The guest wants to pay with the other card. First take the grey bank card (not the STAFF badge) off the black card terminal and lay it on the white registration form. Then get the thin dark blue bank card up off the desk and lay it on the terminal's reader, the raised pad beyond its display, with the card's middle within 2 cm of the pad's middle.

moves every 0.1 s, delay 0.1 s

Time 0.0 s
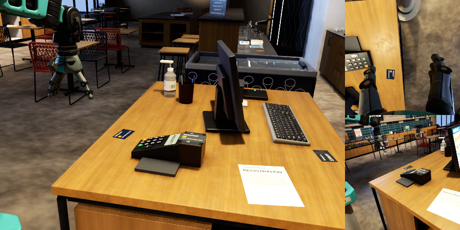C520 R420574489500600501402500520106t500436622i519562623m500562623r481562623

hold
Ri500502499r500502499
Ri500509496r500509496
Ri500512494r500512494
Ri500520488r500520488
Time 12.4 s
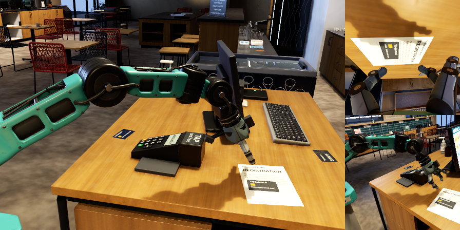C520 R554606458550587506495496600060t500462615i519585610m500537616r481586608

R456482531496488506500
R456484531496488506500
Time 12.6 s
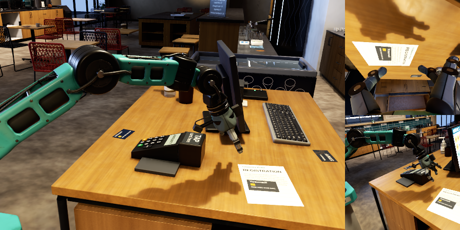C520 R543600466544589509484498599060t500461615i519585610m500537616r481586608

R455488533496486507500
R455490532496486507500
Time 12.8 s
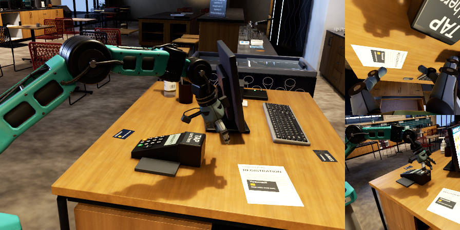C520 R534597473540591510475500597060t500461615i519585610m500537616r481586608

R454493533495485507500
R454495533495485507500
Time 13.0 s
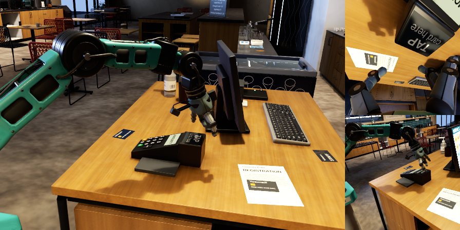C520 R524595480534593511465502594060t500461615i519585610m500537616r481586608

R455498532495484507500
R454499533495484507500
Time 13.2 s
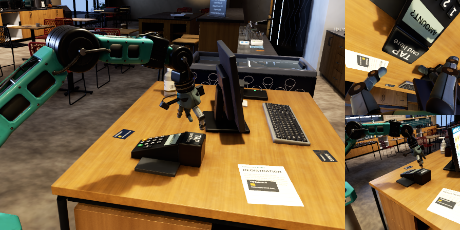C520 R514595488528595511454503589060t500461615i519585610m500537616r481586608

R454502533495484507500
R454504533495484506500
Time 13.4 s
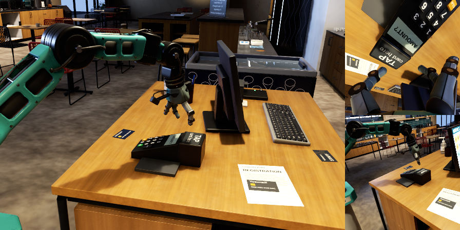C520 R504595495522597510444504583060t500461615i519585610m500537616r481586608

R455506532495484506500
R455508533495484506500
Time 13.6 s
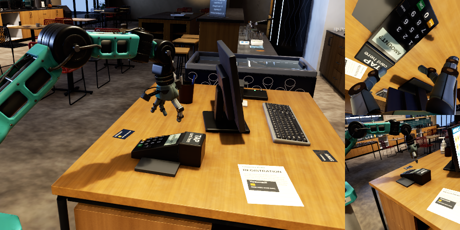C520 R494596502516598509434504575060t500461615i519585610m500537616r481586608

R456510532496484506500
R455513532496484505500
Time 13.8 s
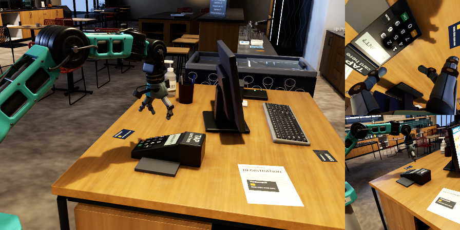C520 R487597507512599507428504569060t500461615i519585610m500537616r481586608

R456515531496485505500
R458517530496487504500
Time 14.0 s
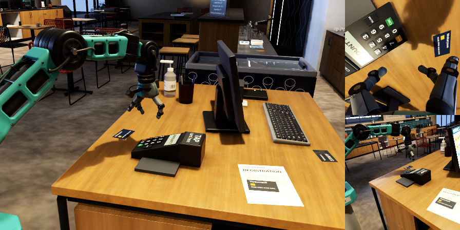C520 R478600514508600506420503560060t500461615i519585610m500537616r481586608

R463518527497488504500
R467519524497489503500
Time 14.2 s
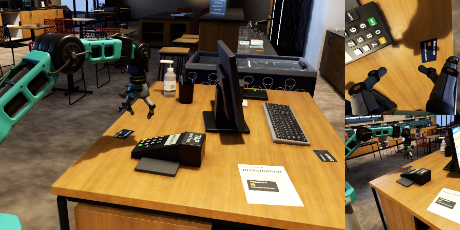C520 R467604523504600503413502549060t500461615i519585610m500537616r481586608

R473519520498491502500
R476518517499494502500
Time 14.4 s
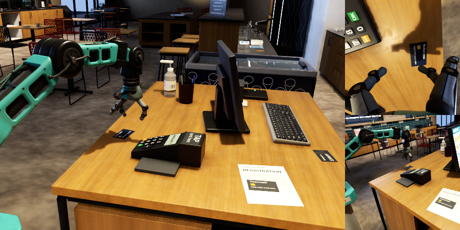C520 R462607526502600501410501544060t500461615i519585610m500537616r481586608

R483516512500496501500
R487515509500497500500
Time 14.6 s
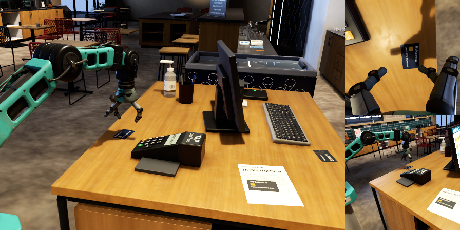C520 R456611530500600500408500539060t500461615i519585610m500537616r481586608

R492512505500498500500
R496509503
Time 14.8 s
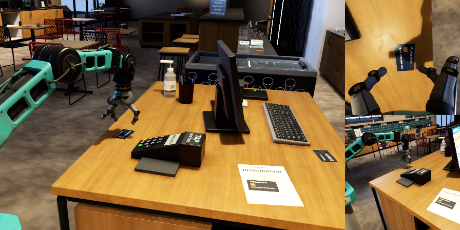C520 R453615533500600500407500537060t500461615i519585610m500537616r481586608

R499505501
hold
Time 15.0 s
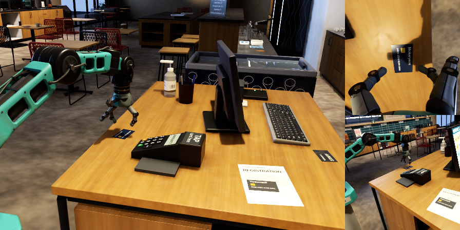C520 R453616533500600500407500536060t500461615i519585610m500537616r481586608

hold
hold
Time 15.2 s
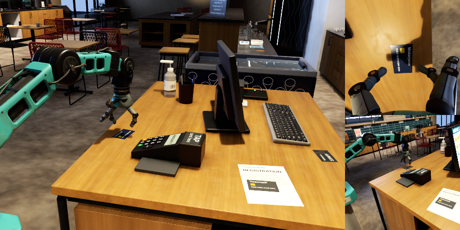C520 R453617533500600500407500536060t500461615i519585610m500537616r481586608

R501507502
R502515504
R502519504
